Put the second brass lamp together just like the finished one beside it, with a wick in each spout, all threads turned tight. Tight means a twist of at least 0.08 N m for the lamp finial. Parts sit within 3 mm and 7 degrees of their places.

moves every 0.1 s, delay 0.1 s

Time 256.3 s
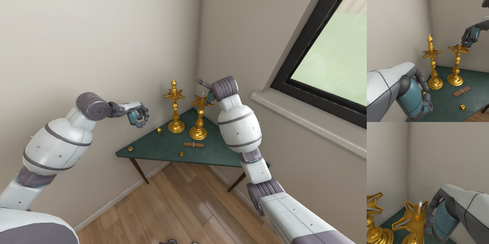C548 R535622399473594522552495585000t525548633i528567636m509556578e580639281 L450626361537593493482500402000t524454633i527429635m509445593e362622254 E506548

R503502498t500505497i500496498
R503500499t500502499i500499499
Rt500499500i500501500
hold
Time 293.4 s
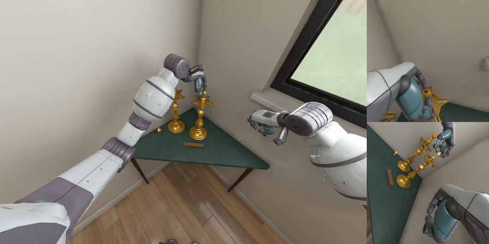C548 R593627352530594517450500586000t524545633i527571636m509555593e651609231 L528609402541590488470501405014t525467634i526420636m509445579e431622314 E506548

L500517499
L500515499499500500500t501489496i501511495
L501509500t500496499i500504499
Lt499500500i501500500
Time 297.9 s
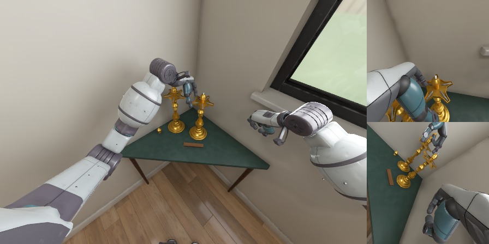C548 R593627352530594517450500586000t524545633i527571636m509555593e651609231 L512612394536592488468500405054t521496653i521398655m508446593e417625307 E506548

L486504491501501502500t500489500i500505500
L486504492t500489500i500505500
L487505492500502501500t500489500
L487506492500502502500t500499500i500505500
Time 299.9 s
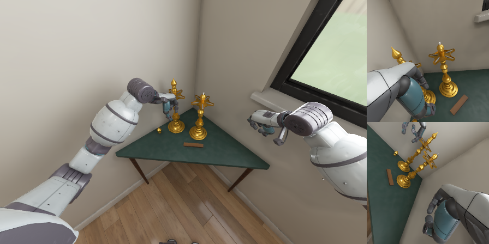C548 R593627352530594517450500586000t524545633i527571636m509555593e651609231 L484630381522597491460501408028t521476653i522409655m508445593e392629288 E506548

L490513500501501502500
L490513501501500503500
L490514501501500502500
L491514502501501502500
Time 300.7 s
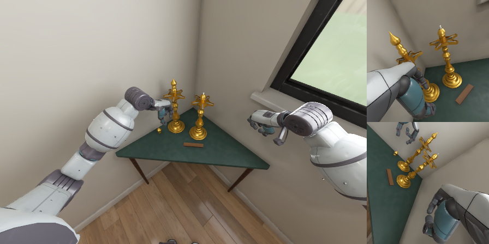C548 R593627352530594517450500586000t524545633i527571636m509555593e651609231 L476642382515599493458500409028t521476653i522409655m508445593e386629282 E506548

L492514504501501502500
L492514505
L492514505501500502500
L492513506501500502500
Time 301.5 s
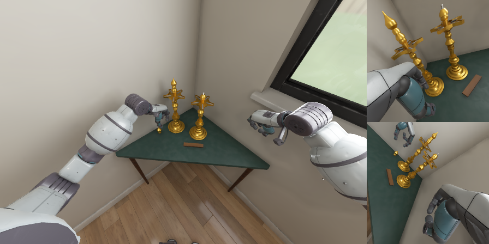C548 R593627352530594517450500586000t524545633i527571636m509555593e651609231 L468654387510599495457500410028t521476653i522409655m508445593e384629279 E506548

L493513507501500502500
L494513508501500502500
L493514508
L494513508501500501500
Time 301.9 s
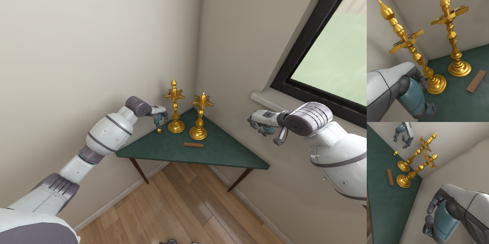C548 R593627352530594517450500586000t524545633i527571636m509555593e651609231 L465660390507600496456499410028t521476653i522409655m508445593e384629279 E506548

L494513508501500501500
L494513508501500502500
L494513508501500502500
L494513508
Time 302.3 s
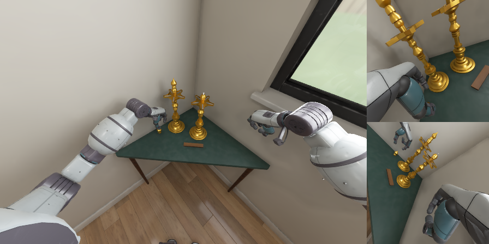C548 R593627352530594517450500586000t524545633i527571636m509555593e651609231 L462665393505600497456499410028t521476653i522409655m508445593e385630279 E506548

L494513509501500501500
L494513509502500502500
L494513509
L494513509501500501500
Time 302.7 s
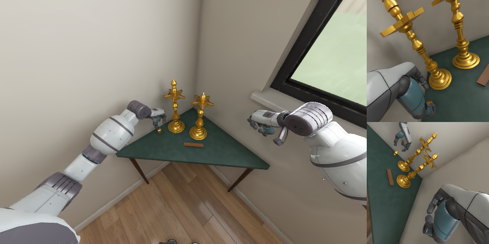C548 R593627352530594517450500586000t524545633i527571636m509555593e651609231 L460670397504600498456499410028t521476653i522409655m508445593e386630279 E506548

L495513508501501502500
L496513507
L496512505501500501500
L497507503
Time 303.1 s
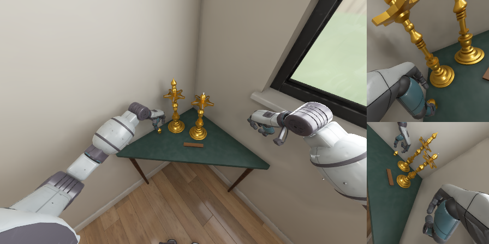C548 R593627352530594517450500586000t524545633i527571636m509555593e651609231 L457677401501600499455500411028t521476653i522409655m508445593e387630280 E506548

L499503501
hold
hold
hold
L498509501
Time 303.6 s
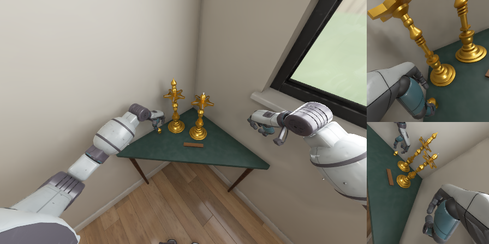C548 R593627352530594517450500586000t524545633i527571636m509555593e651609231 L457679402501600500455500410028t521476653i522409655m508445593e388631280 E506548

L495519503
L493527504
L493528504
L494524503
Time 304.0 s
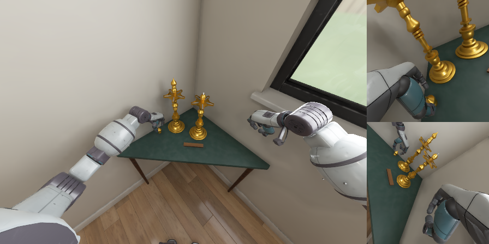C548 R593627352530594517450500586000t524545633i527571636m509555593e651609231 L455686403501600499455500411028t521476653i522409655m508445593e389632280 E506548

L496516502
L498507501
hold
hold
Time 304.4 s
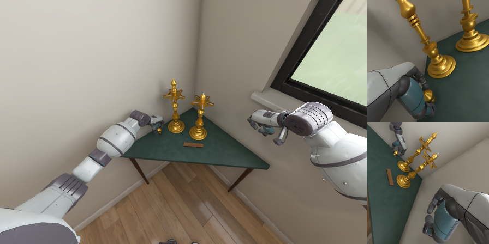C548 R593627352530594517450500586000t524545633i527571636m509555593e651609231 L453693403501600499455500410028t521476653i522409655m508445593e390633279 E506548

Lt500499500i500501500
Lt500496500i500504500
hold
Lt500496500i500504500
Lt500496500i500504500
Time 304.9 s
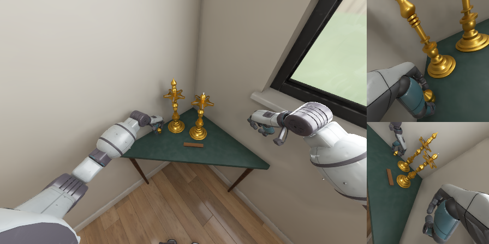C548 R593627352530594517450500586000t524545633i527571636m509555593e651609231 L453693403501600500455500410024t521473653i522412655m508445593e390633279 E506548

Lt500496500i500504500
Lt500496500i500504500
Lt499500500i501504500
Lt500501500i501504500
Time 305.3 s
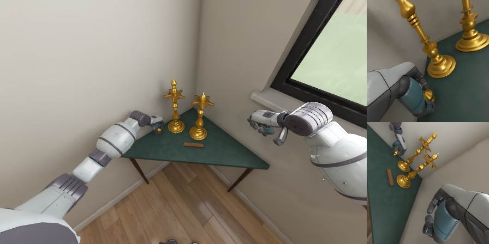C548 R593627352530594517450500586000t524545633i527571636m509555593e651609231 L453693403501600500455500410019t522470653i523415655m508445593e390633279 E506548

Li500501500
Lt500494499i500504499m500500499
Lt501488498i501509498m500501496
Lt501485497i502513497
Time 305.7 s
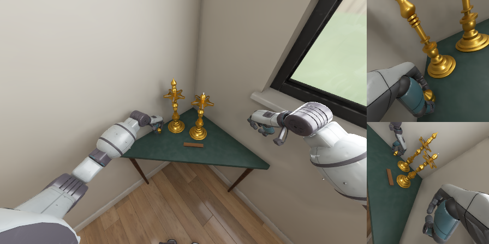C548 R593627352530594517450500586000t524545633i527571636m509555593e651609231 L453693404501600500455500410018t521470653i523418655m508445593e390633279 E506548

Lm500500496
Lt501486497i502514497m501500496
Lm501500496
Lm500500496
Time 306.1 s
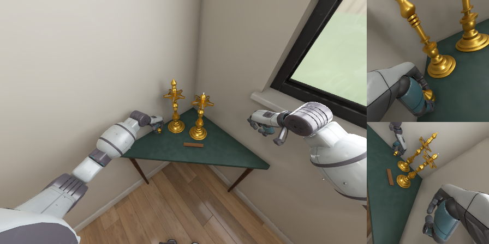C548 R593627352530594517450500586000t524545633i527571636m509555593e651609231 L453693404501600500455500410015t521467653i524419655m508446588e390633279 E506548

L500499500m500500496
L500495498
L501488495500501501500m500500496
L503477490500502500500
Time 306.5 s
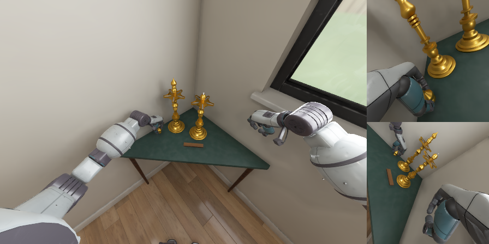C548 R593627352530594517450500586000t524545633i527571636m509555593e651609230 L453692403501600500455500410015t521468653i524419655m509446583e390633279 E506548

L507467485500503500500
L513459481500504500500m500499498
L517456479499505500500
L520455480499505500500
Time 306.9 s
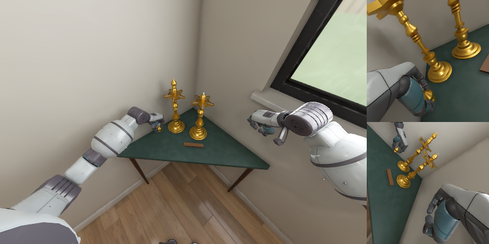C548 R593627352530594517450500586000t524545633i527571636m509555593e651609231 L456680397500600501452501412015t521468653i524419655m509445580e385630277 E506548

L523455482499505500500
L525454484499505500500
L525455486499505500500
L524459489499505500500
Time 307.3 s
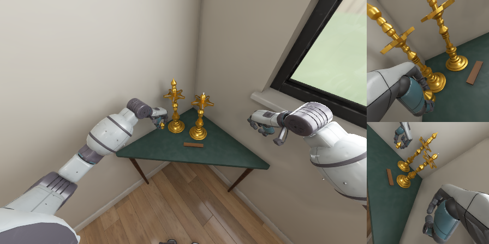C548 R593627352530594517450500586000t524545633i527571636m509555593e651609231 L466660389500600500446500416015t521468653i524419655m509445579e383627280 E506548

L524463492499505499500
L522466495499505499500
L520469497499504500500
L519473498499504500500
